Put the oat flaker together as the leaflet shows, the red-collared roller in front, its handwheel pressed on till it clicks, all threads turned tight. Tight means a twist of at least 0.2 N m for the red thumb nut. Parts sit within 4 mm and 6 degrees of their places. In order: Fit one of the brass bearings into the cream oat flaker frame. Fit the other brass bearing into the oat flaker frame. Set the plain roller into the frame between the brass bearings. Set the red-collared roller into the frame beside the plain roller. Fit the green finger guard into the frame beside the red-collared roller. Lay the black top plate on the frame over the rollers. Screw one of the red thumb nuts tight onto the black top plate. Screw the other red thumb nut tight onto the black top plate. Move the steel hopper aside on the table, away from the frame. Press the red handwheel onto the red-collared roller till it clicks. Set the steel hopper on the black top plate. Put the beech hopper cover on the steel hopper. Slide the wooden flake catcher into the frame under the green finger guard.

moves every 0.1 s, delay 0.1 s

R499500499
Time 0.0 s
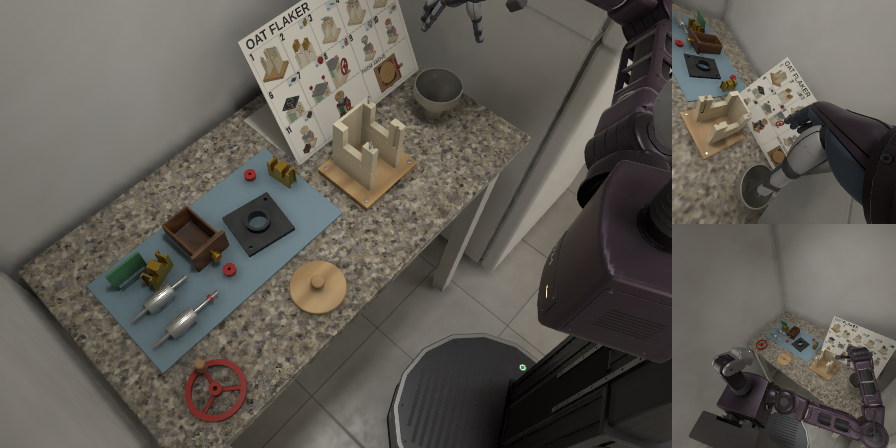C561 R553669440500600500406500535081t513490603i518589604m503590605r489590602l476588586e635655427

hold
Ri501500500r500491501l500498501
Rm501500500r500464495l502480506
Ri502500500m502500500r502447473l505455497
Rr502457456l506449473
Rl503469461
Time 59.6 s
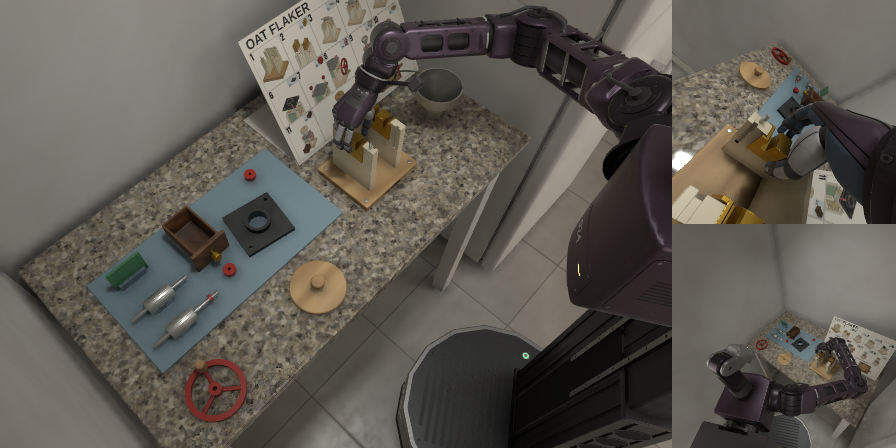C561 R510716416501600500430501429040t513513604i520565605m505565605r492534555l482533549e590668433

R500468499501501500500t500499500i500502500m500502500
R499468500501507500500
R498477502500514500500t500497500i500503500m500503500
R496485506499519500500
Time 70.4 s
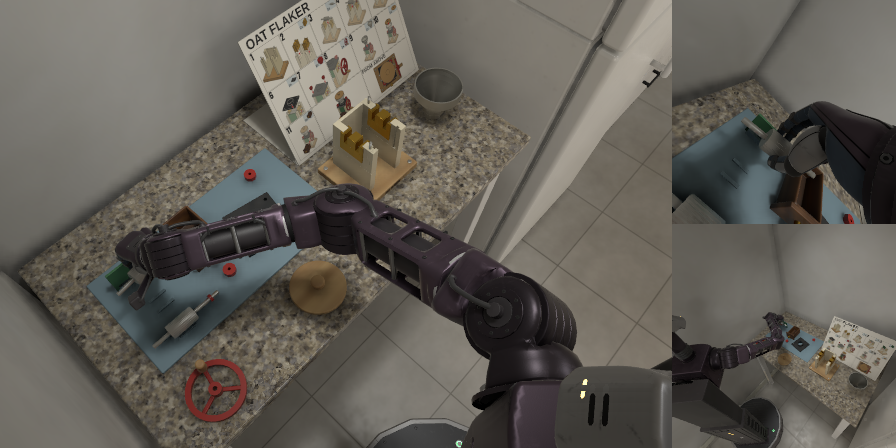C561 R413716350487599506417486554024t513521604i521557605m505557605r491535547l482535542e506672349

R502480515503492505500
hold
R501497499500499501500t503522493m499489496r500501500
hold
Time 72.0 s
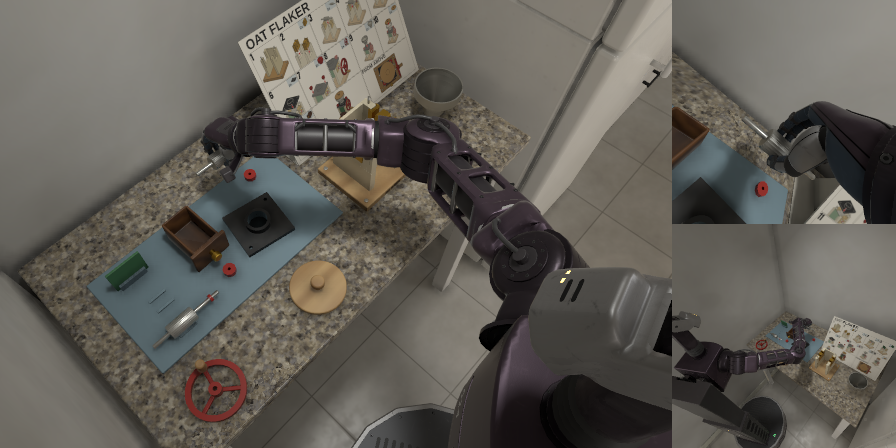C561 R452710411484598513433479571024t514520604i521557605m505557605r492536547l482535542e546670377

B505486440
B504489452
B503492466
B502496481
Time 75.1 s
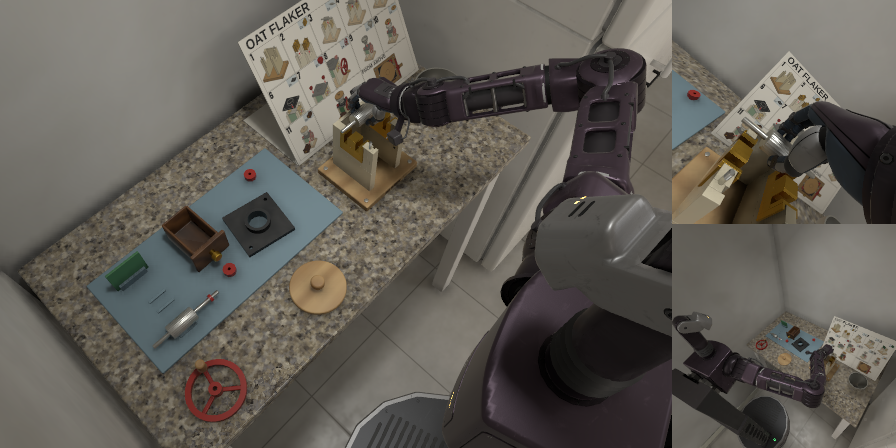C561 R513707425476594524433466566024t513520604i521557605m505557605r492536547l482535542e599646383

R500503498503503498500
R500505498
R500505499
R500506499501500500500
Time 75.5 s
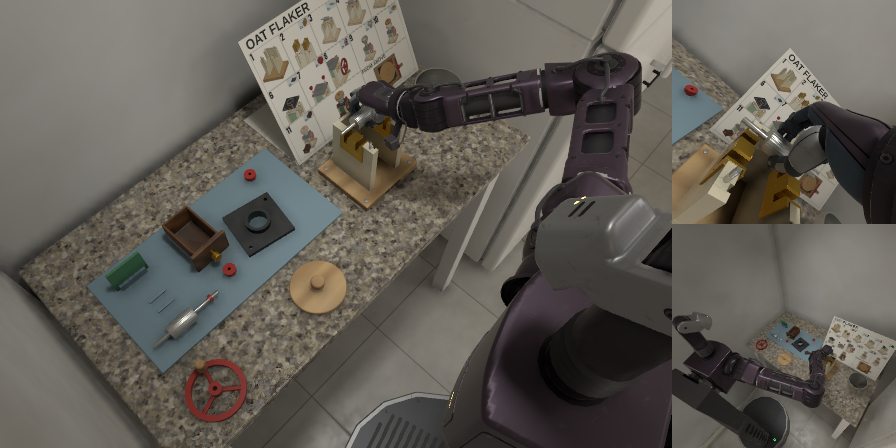C561 R513709425478594527434466567024t513520604i521557605m505557605r492536547l482535542e599649383

R500505498
hold
R500500498
hold
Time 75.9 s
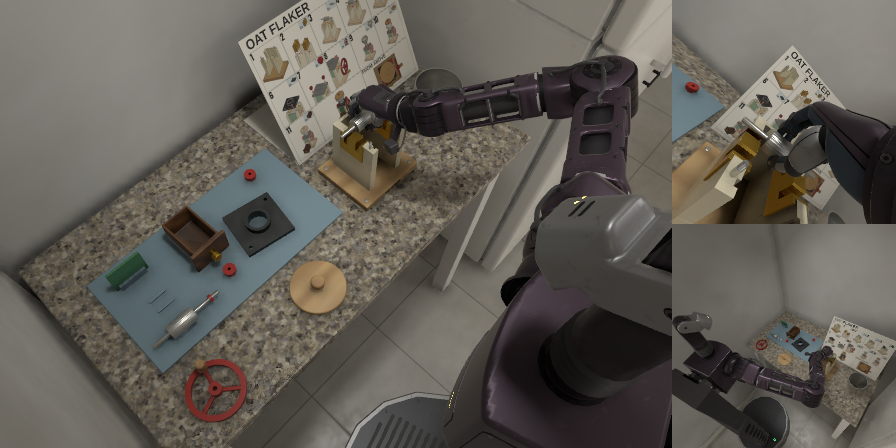C561 R513711425478594527434465566024t513520604i521557605m505557605r492536547l482535542e598650383

hold
R501504499505501504500
R502511498509501509500
R502514497512500512500
R501513497512500512500
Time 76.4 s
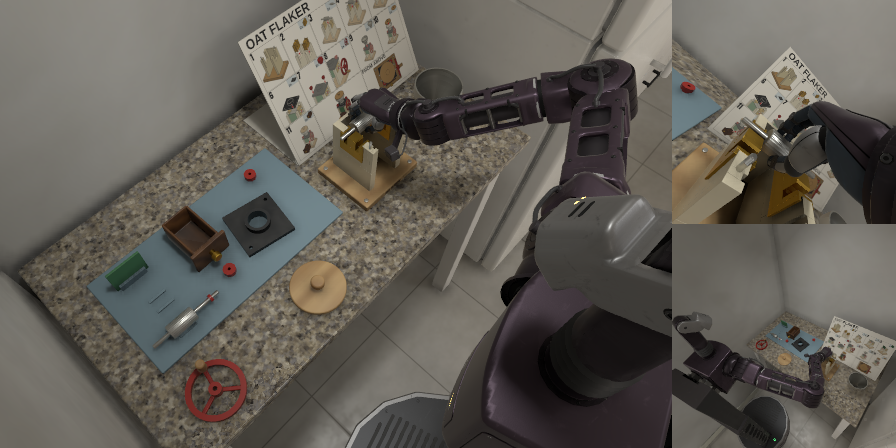C561 R514714425471589535438455564024t513520604i521557605m505557605r492536547l482535542e599653382

R500509497509500509500
R500506497
hold
R500500499501500500500
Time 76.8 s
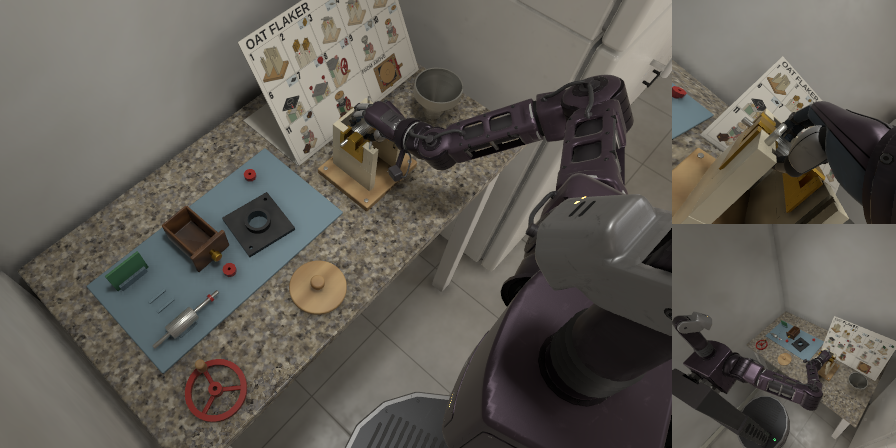C561 R514718425463582544443443559024t513520604i521557605m505557605r492536547l482535542e598658381

hold
R500499499500500500500
R500500499t501517496i498491498m500492497
Rt500506499i499497499m500497499
Rt500499500i500501500m500501500
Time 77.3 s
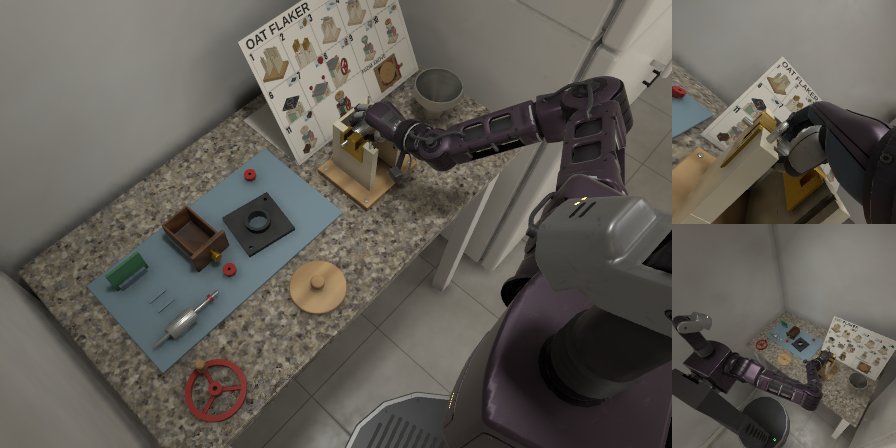C561 R514718425462582544443442558025t513520605i520557605m506557605r492536547l482535542e598658381

Rt500497500i501503500m500503500
R499500499t500495500i501505500m500505500
Rt500492500i500508500m500508500r500500501l500499503
Rt500495500i499506500m500506500r500498505l500499502
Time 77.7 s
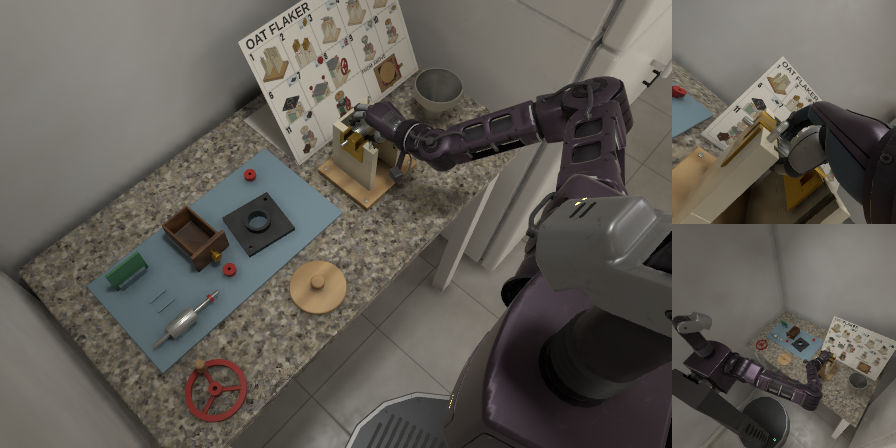C561 R514718425463582544443442558033t513516605i521561605m506562605r492536547l482535542e598658381

Rt500498500i499503500m500503500r500499504l501498505
Rl500499502
Rr500500502l501498503
Rl501499502
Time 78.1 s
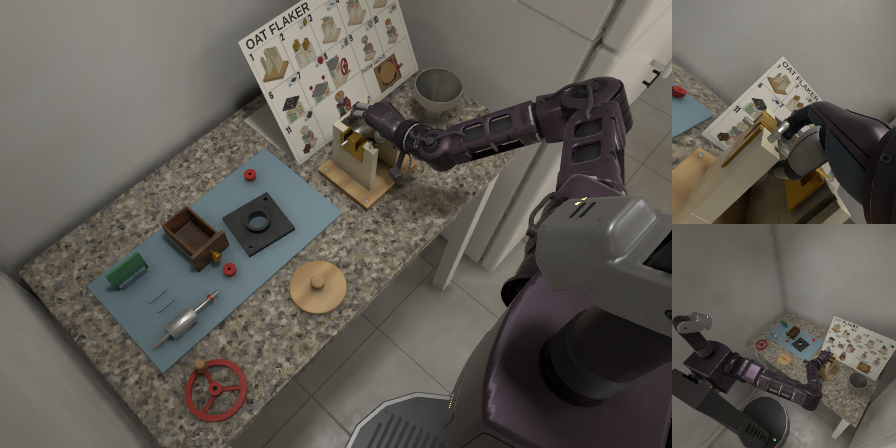C561 R514718425463582544443442558041t513512605i520566605m506566605r492534553l482532548e598658381

Rr500500502
Rr500500502l500500501
R500497498l500500501
R504485494r500500502
R509471489
R511463486l500501501
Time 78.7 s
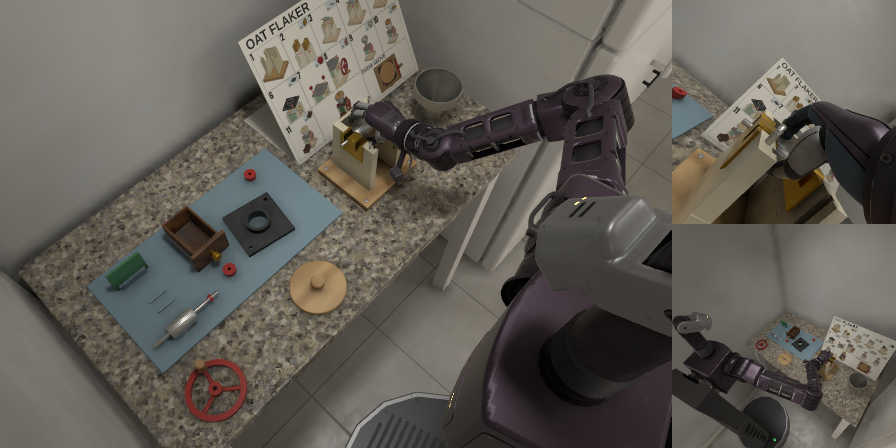C561 R515715424463582544443442558041t513512605i520566605m506566605r492534555l482532549e600652382

R507463488
R487471504498500498500
R465479520497500497500i500501500m500501500
R450487522496500497500e479546504
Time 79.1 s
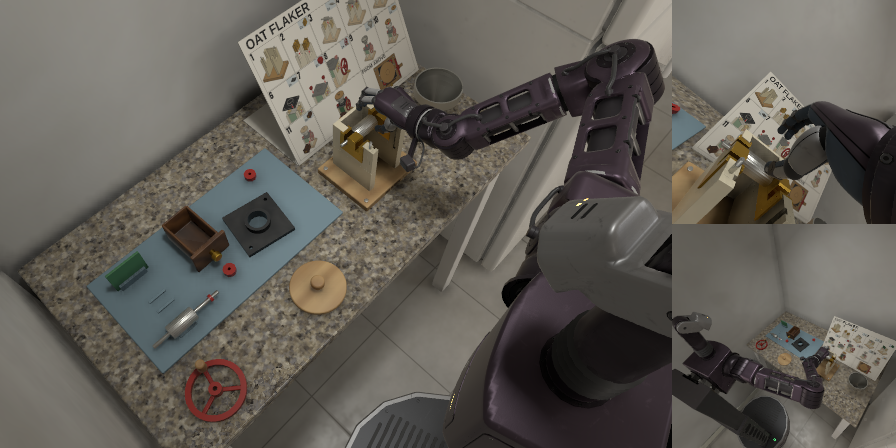C561 R514701422464583543442444559041t513512605i520566605m506566605r492534556l482533550e600647382

R443491514495500496500t500499500
R439495503495499496500
R439500494496499496500i500501500m500501500
R441504486496499496500
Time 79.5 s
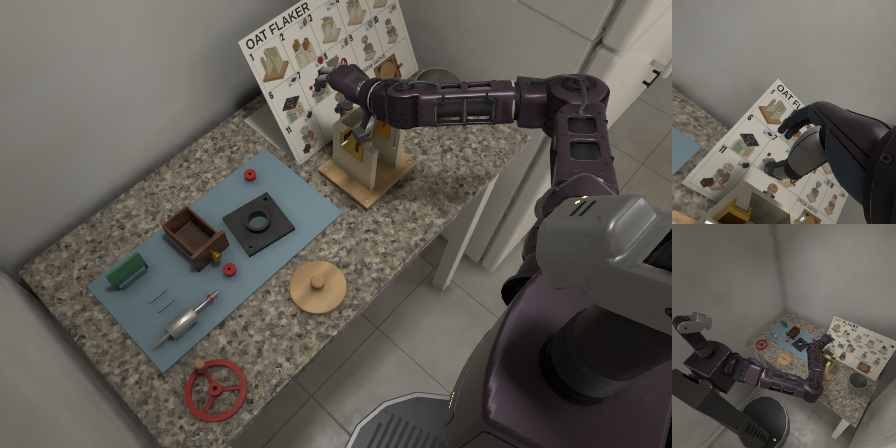C561 R491698428468588537439452563042t513512605i520567605m506567605r492534556l482533550e583665384

R442507480496499496500t500499500i500501500
R445510476496500496500
R448511473496500496500t500499500i500501500m500501500
R450512469496500496500t500499500e448511487
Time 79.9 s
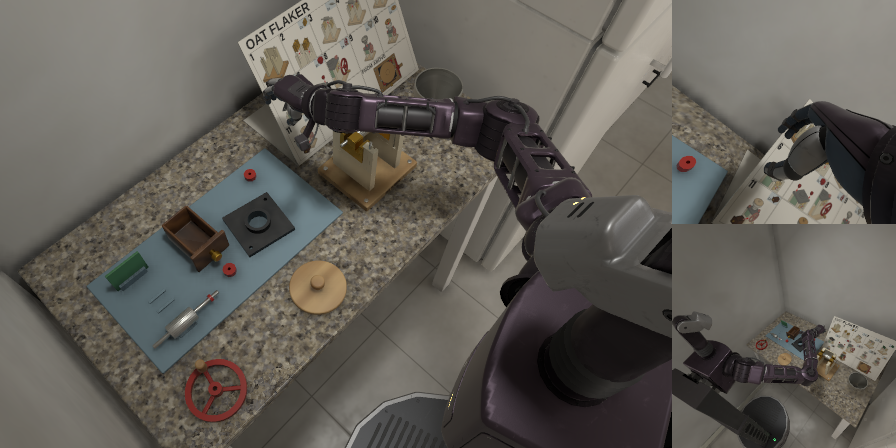C561 R468702420473591531436460565044t513511605i520568605m506568605r492534556l482533550e559675382

R452513466496500496500t500499500i500501500e451507485
R455514464496500496500
R457514462496499496500t500499500i500501500m500501500
R459515460496499496500
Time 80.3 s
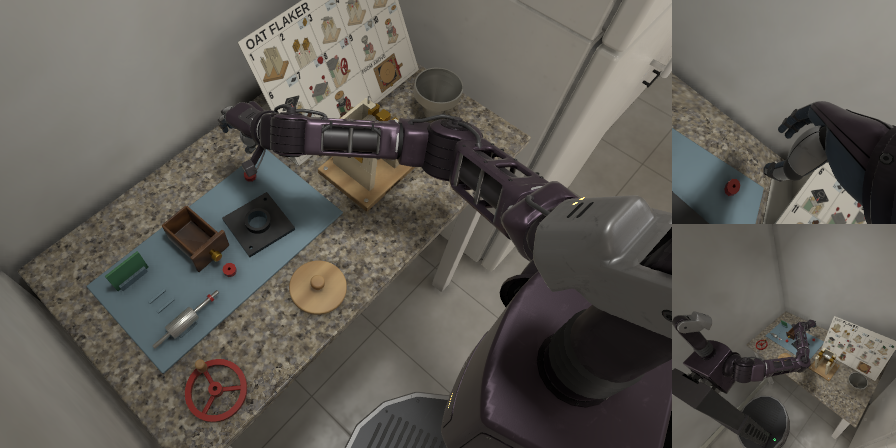C561 R449708407479595525434468568046t513510605i520568605m506569605r492534556l482533550e539677374

R461516459496500497500
R464516457496500497500
R466517455496500496500
R469516453496500496500
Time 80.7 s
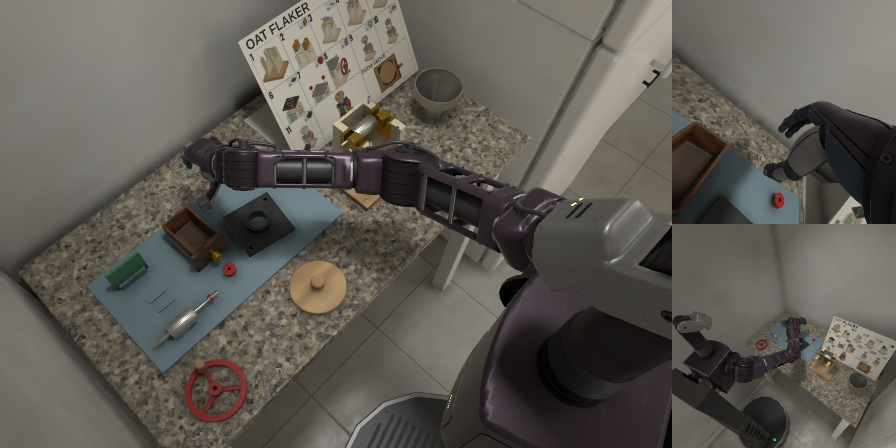C561 R432715390484597518432476569047t513510605i520569605m506569605r492534556l482533550e522679362

R471517451496500496500
R474517450496500496500
R478517449495500496500e472493462
R484516446495499496500e477494464
